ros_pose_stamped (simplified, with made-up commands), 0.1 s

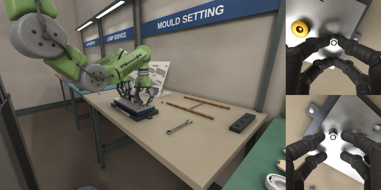R 486 -93 70, 0 0 -100, -62 79 0, 22, tips 18 -19 147, 18 19 146, -18 18 146, -18 -19 146. L 486 125 70, 0 0 -100, -35 94 0, 6, tips 19 11 146, 18 -11 146, -18 -5 145, -18 5 145. Base. Camera 62 -655 325, 57 77 -29, 80 -60 -3
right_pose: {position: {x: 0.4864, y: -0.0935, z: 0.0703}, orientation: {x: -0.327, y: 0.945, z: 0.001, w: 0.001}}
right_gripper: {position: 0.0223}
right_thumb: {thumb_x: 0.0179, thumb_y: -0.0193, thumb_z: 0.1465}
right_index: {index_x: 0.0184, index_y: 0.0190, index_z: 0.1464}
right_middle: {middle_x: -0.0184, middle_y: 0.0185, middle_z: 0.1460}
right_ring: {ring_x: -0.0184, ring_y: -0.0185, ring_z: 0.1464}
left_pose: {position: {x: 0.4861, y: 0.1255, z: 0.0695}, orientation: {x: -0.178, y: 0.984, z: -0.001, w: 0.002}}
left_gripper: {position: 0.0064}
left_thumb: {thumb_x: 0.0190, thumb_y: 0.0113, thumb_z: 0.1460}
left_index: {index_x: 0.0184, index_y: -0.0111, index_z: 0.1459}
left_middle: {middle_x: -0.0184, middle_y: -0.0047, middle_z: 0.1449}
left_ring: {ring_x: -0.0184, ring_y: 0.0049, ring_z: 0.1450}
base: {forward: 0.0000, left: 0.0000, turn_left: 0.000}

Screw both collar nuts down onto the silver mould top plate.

right_pose: {position: {x: 0.4865, y: -0.0933, z: 0.0702}, orientation: {x: -0.327, y: 0.945, z: 0.001, w: 0.001}}
right_gripper: {position: 0.0229}
right_thumb: {thumb_x: 0.0179, thumb_y: -0.0201, thumb_z: 0.1461}
right_index: {index_x: 0.0184, index_y: 0.0191, index_z: 0.1463}
right_middle: {middle_x: -0.0184, middle_y: 0.0186, middle_z: 0.1459}
right_ring: {ring_x: -0.0184, ring_y: -0.0189, ring_z: 0.1465}
left_pose: {position: {x: 0.4879, y: 0.1220, z: 0.0708}, orientation: {x: -0.091, y: 0.996, z: -0.001, w: 0.001}}
left_gripper: {position: 0.0000}
left_thumb: {thumb_x: 0.0186, thumb_y: -0.0138, thumb_z: 0.1320}
left_index: {index_x: 0.0184, index_y: 0.0246, index_z: 0.1230}
left_middle: {middle_x: -0.0184, middle_y: 0.0275, middle_z: 0.1226}
left_ring: {ring_x: -0.0184, ring_y: -0.0274, ring_z: 0.1226}
